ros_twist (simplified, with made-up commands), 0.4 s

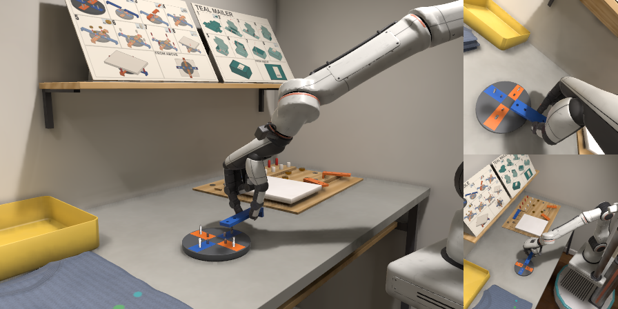R 434 386 67, -2 -1 -100, 97 24 -2, 11, tips 22 43 176, 22 87 178, 10 64 89, -14 60 80, -31 59 73. Base. Camera -263 913 358, 81 -56 -18, -57 -82 0

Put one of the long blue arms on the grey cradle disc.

twist: {linear: {x: 0.013, y: -0.001, z: -0.016}, angular: {x: 0.12, y: -0.03, z: 0.00}}
gripper: {position: 0.000}
thumb: {thumb_x: 0.000, thumb_y: 0.000, thumb_z: 0.000}
index: {index_x: 0.000, index_y: 0.000, index_z: 0.000}
middle: {middle_x: 0.000, middle_y: 0.000, middle_z: 0.000}
ring: {ring_x: 0.000, ring_y: 0.000, ring_z: 0.000}
little: {little_x: 0.000, little_y: 0.000, little_z: 0.000}
cmd_vel: {linear: {x: 0.000, y: 0.000}, angular: {z: 0.000}}
